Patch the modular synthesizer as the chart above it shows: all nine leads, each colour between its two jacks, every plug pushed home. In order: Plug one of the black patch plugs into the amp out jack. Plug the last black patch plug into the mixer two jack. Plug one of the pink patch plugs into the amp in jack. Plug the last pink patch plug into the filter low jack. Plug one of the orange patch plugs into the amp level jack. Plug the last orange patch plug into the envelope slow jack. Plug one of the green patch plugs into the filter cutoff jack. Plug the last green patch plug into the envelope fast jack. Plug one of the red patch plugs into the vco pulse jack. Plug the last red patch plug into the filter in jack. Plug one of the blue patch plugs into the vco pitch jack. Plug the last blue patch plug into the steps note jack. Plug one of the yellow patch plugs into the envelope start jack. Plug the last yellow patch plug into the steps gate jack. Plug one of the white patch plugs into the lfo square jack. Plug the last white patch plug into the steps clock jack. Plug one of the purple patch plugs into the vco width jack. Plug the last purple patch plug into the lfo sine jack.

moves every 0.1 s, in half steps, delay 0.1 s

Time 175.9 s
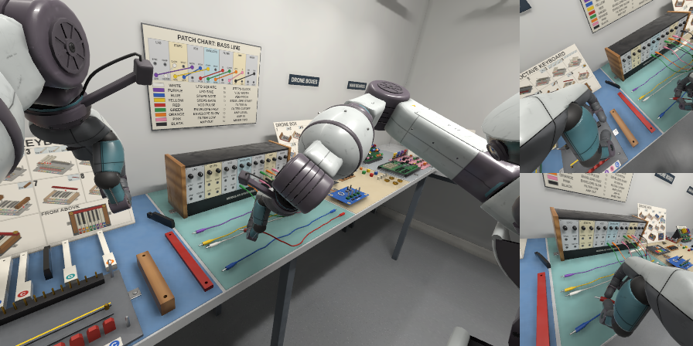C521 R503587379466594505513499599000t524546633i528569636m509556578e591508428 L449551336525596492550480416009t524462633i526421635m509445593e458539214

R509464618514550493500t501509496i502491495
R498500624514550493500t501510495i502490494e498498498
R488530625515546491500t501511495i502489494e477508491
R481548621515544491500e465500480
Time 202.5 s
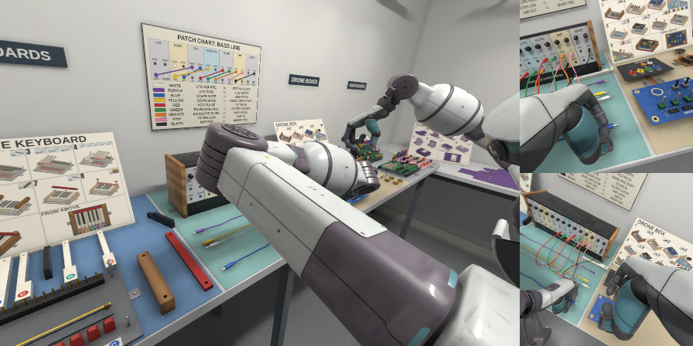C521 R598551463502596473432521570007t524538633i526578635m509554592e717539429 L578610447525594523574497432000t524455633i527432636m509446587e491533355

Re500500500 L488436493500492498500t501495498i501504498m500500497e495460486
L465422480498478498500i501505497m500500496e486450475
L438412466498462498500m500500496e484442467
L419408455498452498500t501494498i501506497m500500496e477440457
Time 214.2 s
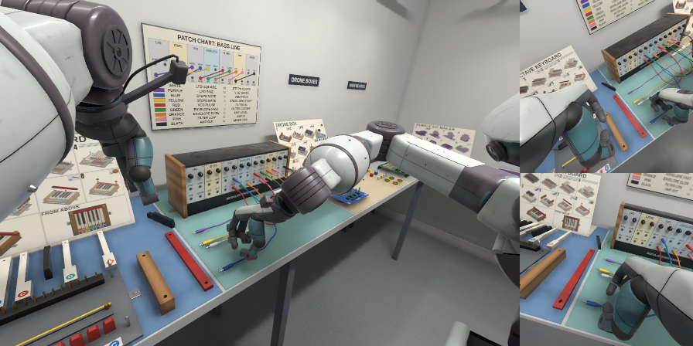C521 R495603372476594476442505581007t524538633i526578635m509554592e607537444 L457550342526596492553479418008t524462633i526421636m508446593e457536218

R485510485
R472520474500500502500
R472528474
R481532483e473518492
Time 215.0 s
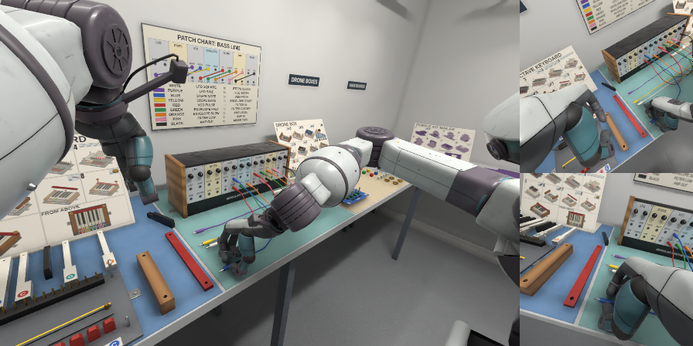C521 R490611368475594477442504581007t524538633i526578635m509554592e599542441 L457550342526596492553479418008t524462633i526421636m508446593e457535218

hold
Rt500501500i500499500
Rt500504500i500496500
hold
Rt500504500i500496500
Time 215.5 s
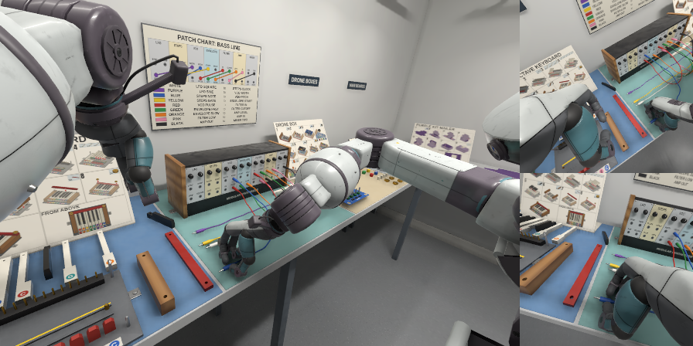C521 R490611368475594477442504581004t524540633i527576635m509554592e599543441 L457550342526596492553479418008t524462633i526421636m508446593e457536218

Rt500503500i500496500
Ri500496500
R500502500t500503500i500496500
Rt500503500i500496500
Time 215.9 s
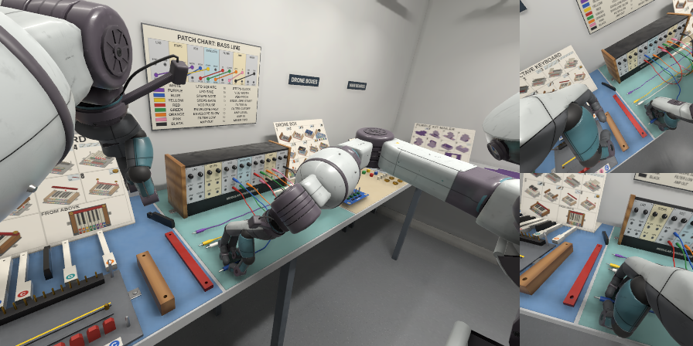C521 R490611368475594477442504581000t524543633i527571635m509554592e599543441 L457550342526596492553479418008t524462633i526421636m508446593e457536218

Rt500504500i500498500
R500504500t500501499i500498499
R500504500t501502498m500500497
Rt501503498i501496498m500500496
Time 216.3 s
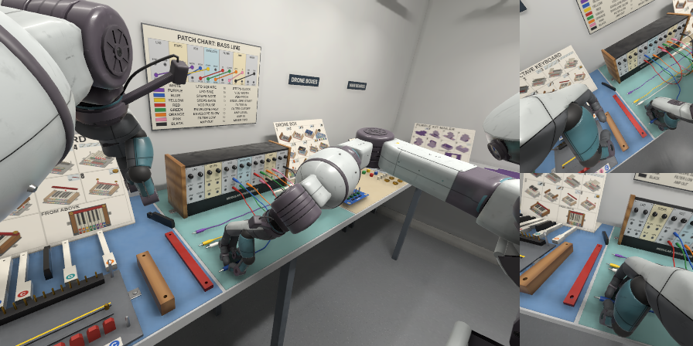C521 R490611367475594477442504581000t524545633i527569635m509554592e599543441 L457550342526596492553479418008t524462633i526421636m508446593e457536218

Rt500503499m500500496
Rm500500497
hold
R500500500i500497499
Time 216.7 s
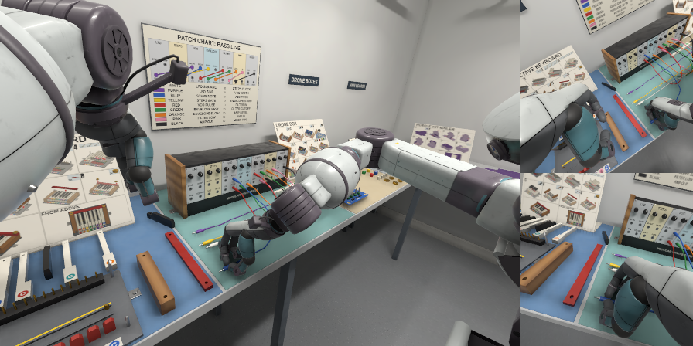C521 R490611368475594477442504581000t524545632i528569635m509554587e599543441 L457550342526596492553479418008t524462633i526421636m508446593e457536218

R500488500
R500472500
R500450504500502500500t501504499i501496498m500500499
R503434510502508500500m500500497e504460498
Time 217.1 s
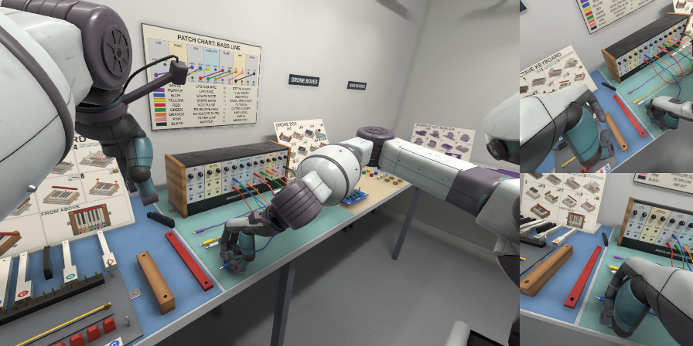C521 R490608368475594477442505581000t524545633i527569635m509554587e599542441 L457550342526596492553479418008t524462633i526421636m508446593e457536218

R508424526504524502500t501505498i501495498m500500496e500446492
R512424539506540504500m500500496e495442488
R515424551510552503500t501506498i501494497m500500496e487440483 Le502494496
R515432555512556501500t501507497i501493496m500501497e477448477
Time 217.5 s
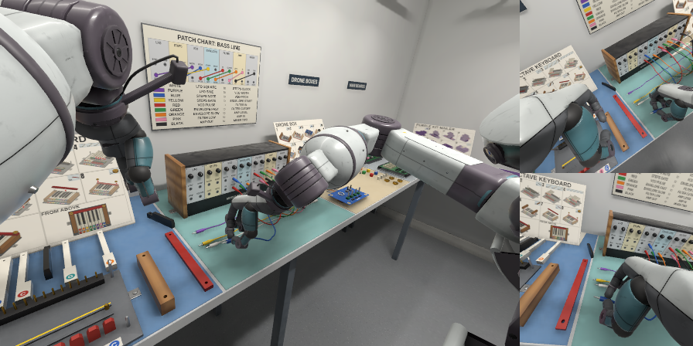C521 R492593374469594485459501591000t524545633i528569636m509555582e600532440 L457550342526596492553479418008t524462633i526421636m508446593e457536218

R512442557512556501500e472450474
R506462560512556499500t501508497i502492496e468460474
R498482566512556497500t501508496m500500501e466444466
R492500571512556497500t501509496i502491495e461428454
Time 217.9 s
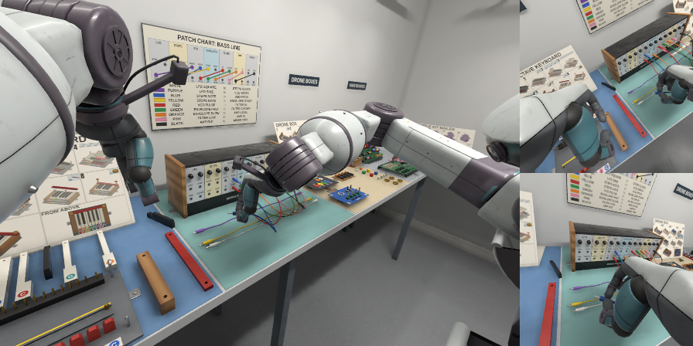C521 R494582387466594505498494600000t524546633i528569636m509555580e596523436 L457550342526596492553479418008t524462633i526421636m508446593e457536218

R489516575512556497500i501490495e455442453
R485528577512556495500t501510495i501490494m500500499e448482461
R481538579512556493500e442496461
R479544581512556493500t501511495i502489494e439498458
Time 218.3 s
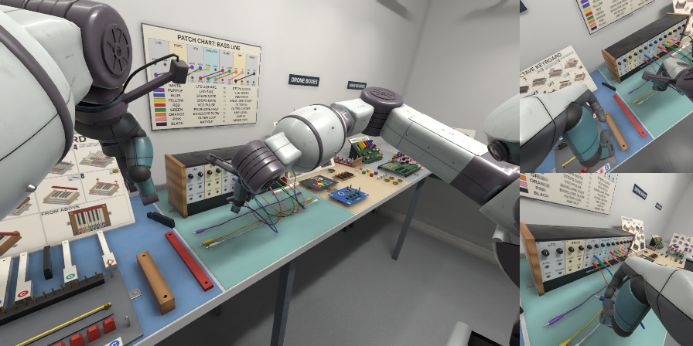C521 R492585403474594524536486592000t524546633i527568636m509555580e588513428 L457550341526596492553479418008t524462633i526421636m508446593e457536218

R473542582512554493500e435496450
R467536580510550493500e435504450
R459528577508538496500e439518458
R454522569506528496500e450532469
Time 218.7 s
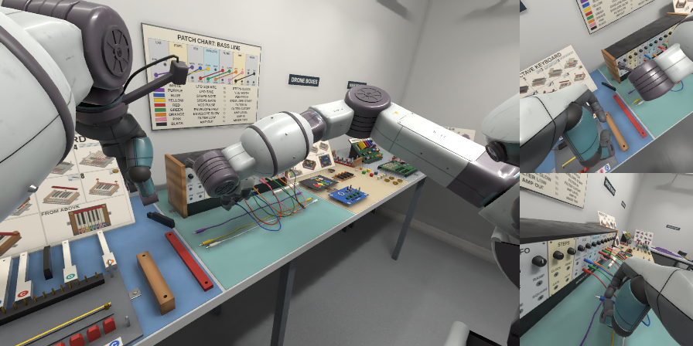C521 R486593420490593536566479572000t524546633i527569636m509555580e575513419 L457550342526596492553479418008t524462633i526421636m508446593e457536218

R457518557504520498500e454538475
R463514544504514498500e465532478
R478508525e477518485
hold
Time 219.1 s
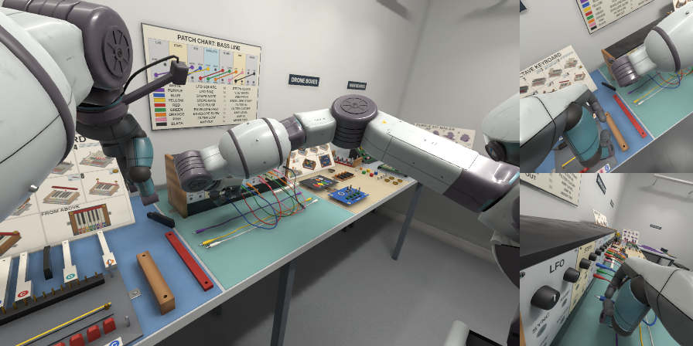C521 R478596431497592539574476563000t524546633i527569636m509555580e566520414 L457550342526596492553479418008t524462633i526421636m508446593e457536218

R500500500t501509496i502490494m500501499
Rt501505498i502493496
Ri501494497
R498500502500500502500t501504498
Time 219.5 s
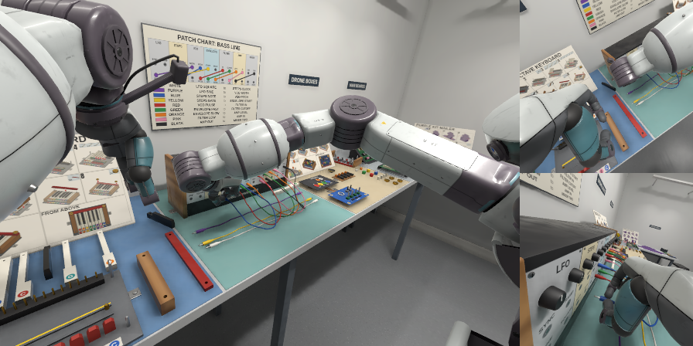C521 R478596431497592540574475563000t524546633i528568636m509556579e565520413 L457550342526596492553479418008t524462633i526421636m508446593e457536218

R493498510
R489496517500502502500
R487498519500502502500
R487498515
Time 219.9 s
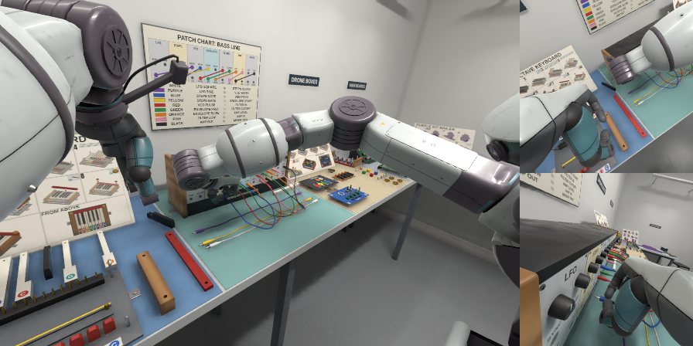C521 R477596434496592540575476562000t524545633i527568636m509556579e565521413 L457550342526596492553479418008t524462633i526421636m508446593e457536218

R489498513500500502500
R493500508e498514504
R496500506
R496502504
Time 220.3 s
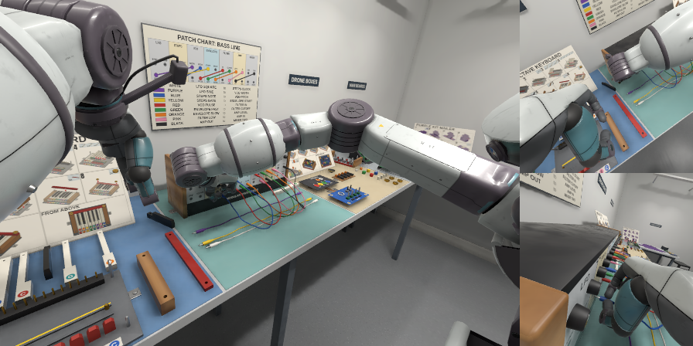C521 R475596436495592540575477562000t525545633i527568636m509556579e564523413 L457550342526596492553479418008t524462633i526421636m508446593e457536218

R496500504
Rt500506497i501493496
Rt501507497i502492495
Rt501509496
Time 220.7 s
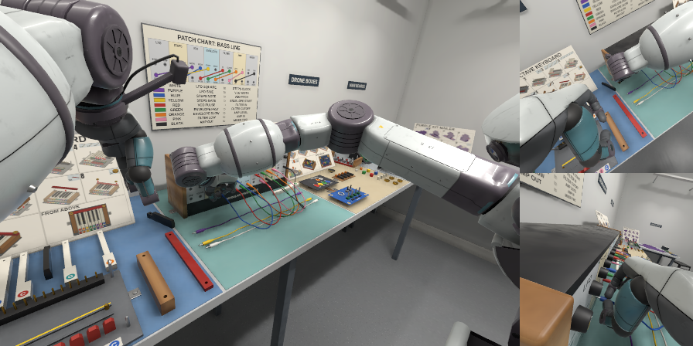C521 R474596437495592540575477562000t524545633i527568636m509556579e564524413 L457550342526596492553479418008t524462633i526421636m508446593e457536218

Rt502512494i503488492m500499501
R498502502t503520489i504480487m500499502
R496500504t504525485i504476482e496516504
R494500502500500498500t505526485i504475482
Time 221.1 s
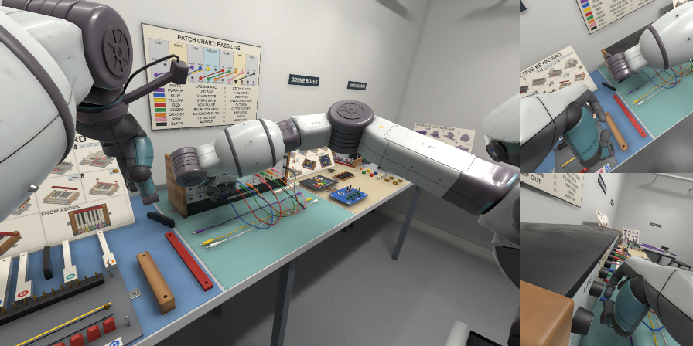C521 R474596437495592540575477562000t523546633i528568636m509555580e564524413 L457550342526596492553479418008t524462633i526421636m508446593e457536218

R496502504t506526484i505475481m500500499
Ri506474481
R496500506t507527483i506474480
hold
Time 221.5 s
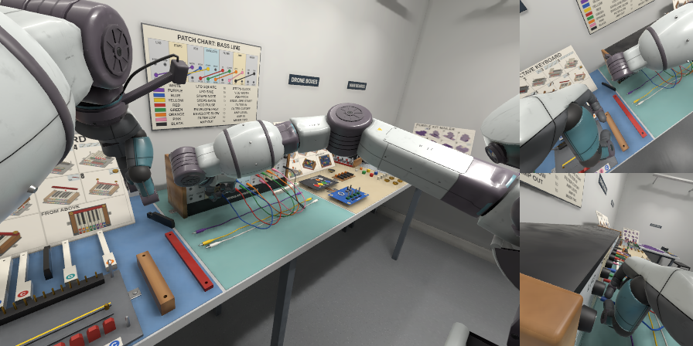C521 R474596437496592540575477562000t522546633i527569636m509555580e563526413 L457550341526596492553479418008t524462633i526421636m508446593e457536218

R494500506i506473479e500512504
Re502514506
R496502508t507528482i507472478
R494502508
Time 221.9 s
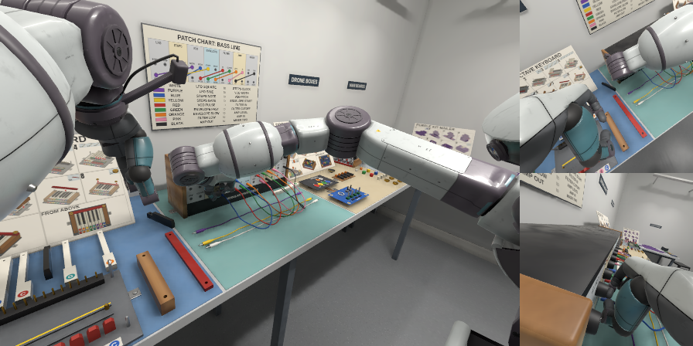C521 R473595438496592540575477562000t523547633i528569637m509555580e563527414 L457550342526596492553479418008t524462633i526421636m508446593e457535218

R493502510
R491502513
R487502515e496516500 Le500500500
R487502517e494524502
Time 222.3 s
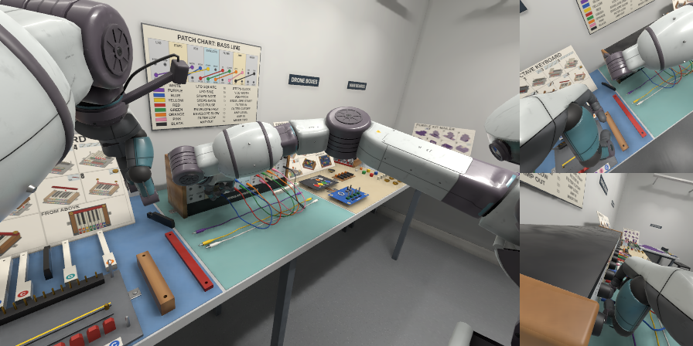C521 R473595438496592540575476562000t521547633i527569637m509555580e563528414 L458550341526596492553479418008t524462633i526421636m508446593e457535218

R485504521e496524502
R487504519e494520500
R487504521e496516500
Re496508498
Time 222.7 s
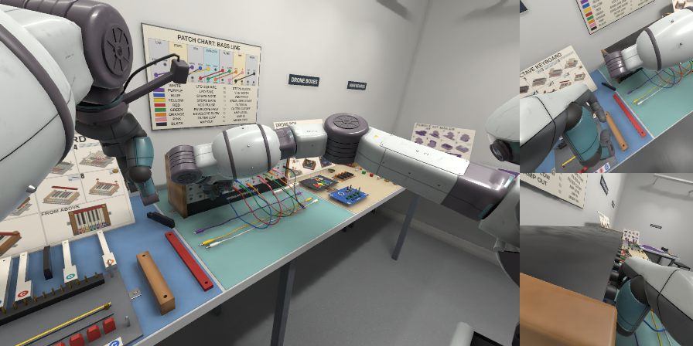C521 R471595439496592540575476562000t520547633i527569637m509555580e563532414 L458550341526596492553479418008t524462633i526421636m508446593e457536218

hold
R498504504
hold
hold
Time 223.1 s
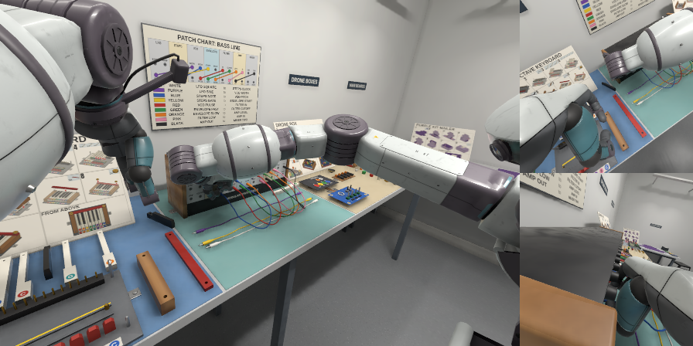C521 R471595439496591540575477561000t519547633i527569637m509555580e563533415 L457550341526596492553479418008t524462633i526421636m508446593e457535217

hold
hold
hold
R497504510e496494496
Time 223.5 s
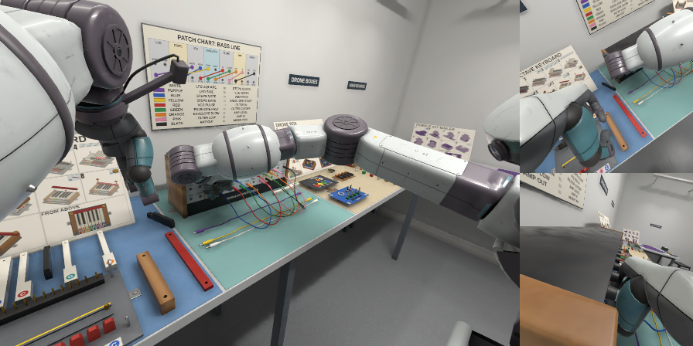C521 R471595439496592540575477562000t519547633i527569637m509555580e563533415 L457550341526596492553479418008t524462633i526421636m508446593e457535218

R495504512
R493504512
R493504514
hold
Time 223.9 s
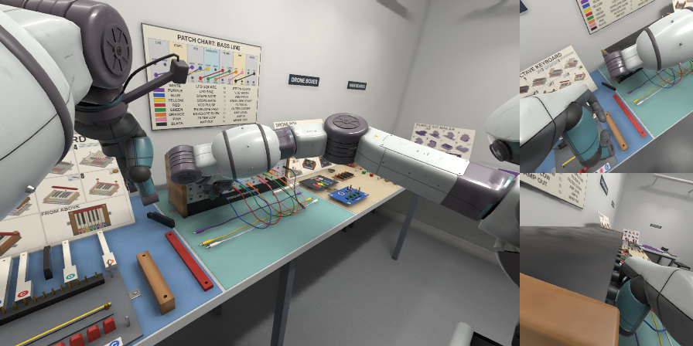C521 R471595439496592540575476562000t519547633i527569637m509555580e562532414 L458550341526596492553479418008t524462633i526421636m508446593e457535217

hold
R495504512t507521488i505478485m500500499 L480504493500502500500
R497504510t503508497i502492496 L463506484500504500500
R496504508t500499500i500501500m500500501 L455506479500504500500
R498504506m500500501 L461506480500506500500
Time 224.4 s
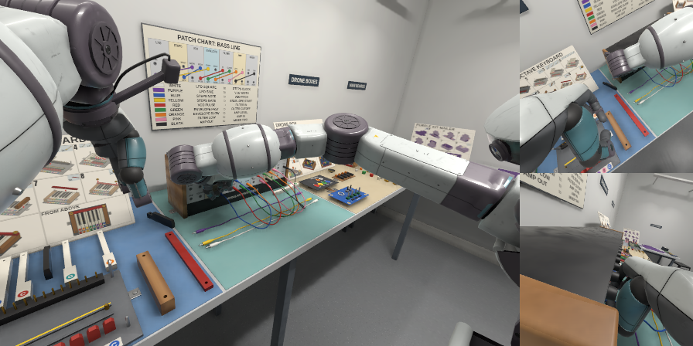C521 R471595439496592540575477562000t519547633i527569637m509555579e563532414 L454550339526596492552479417008t524462633i526421636m508446593e458537216

Rt500499500 L475504487
R502500502t501499500i500501500
R502482494t500497500i499504500e500476494
R507462482t502492500i499509499m500499504e503452490 Le500500500
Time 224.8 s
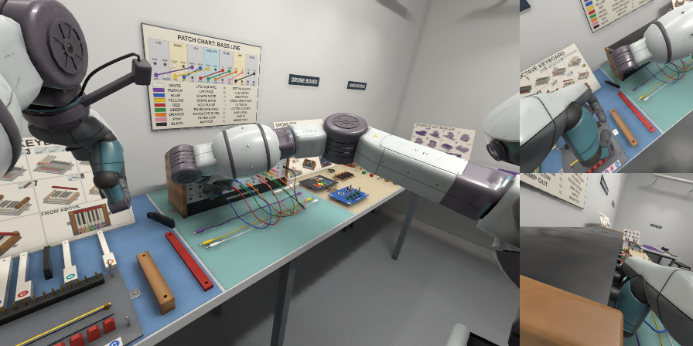C521 R471595440496592540575476562000t519546633i527570637m509555580e563532415 L449551336526596491549479416008t524462633i526421636m508446593e459538214

R523440456498500502500t504490501i499509499m500500507e518424493
R544434433494500502500t504494500i500505499m500499509e534412500
R561432414488500505500t503499500i500501499m500500507e544408505
R566448402480500505500t501502500i500499500m500500505e551418509
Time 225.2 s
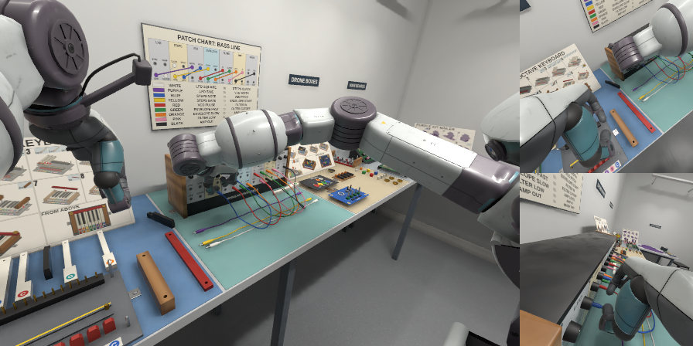C521 R475585432494592539575478562010t522536633i526579636m509554587e566518414 L449551337525596491549479416008t524462633i526421636m508446593e459538214

R552474397466500502500m500500503e540420494
R532504394452498499500e523442489
R512534399450498495500t501500500e504490498
R502558408454496495500e495536516
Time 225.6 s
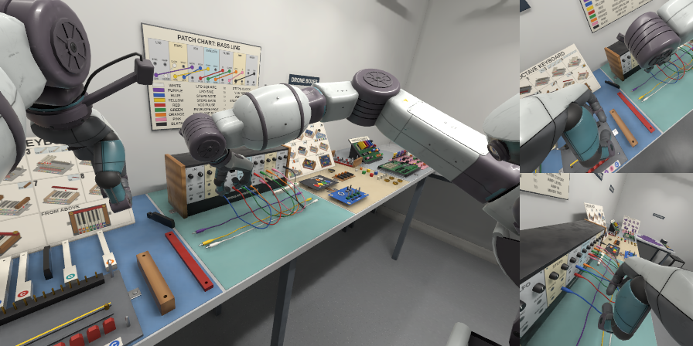C521 R486579410491598519575494566007t523538633i526579636m509554592e574502413 L449551337525596491549479416008t524462633i526421636m508446593e459538214

R497578424466496496500m499500501e483554515
R498586440478496497500e483552511
R499576454488498499500e478546503 L500500500
R500560466e482532499
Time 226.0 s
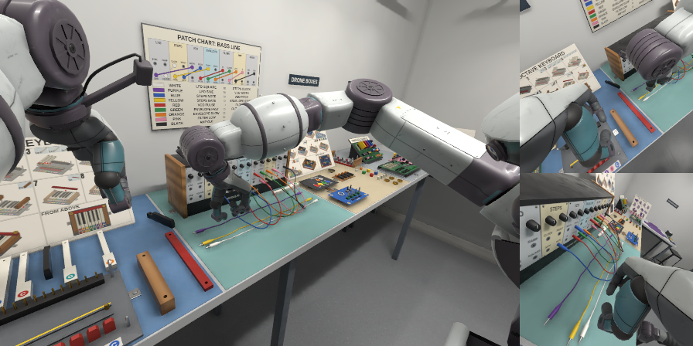C521 R486593393493600496573508568007t524538633i526578636m508554593e572510415 L449551337525596491549479416008t524462633i526421636m508446593e459538214

R501534480
R500512494
hold
hold
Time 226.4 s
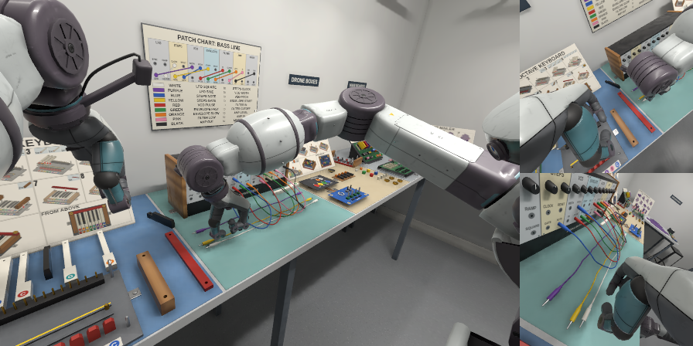C521 R486602388493600494573509568007t524538633i526578636m508554593e569515415 L449551336525596491549479416008t524462633i526421636m508446593e459538214

hold
hold
R485510515500506500500
R474522530500512500500
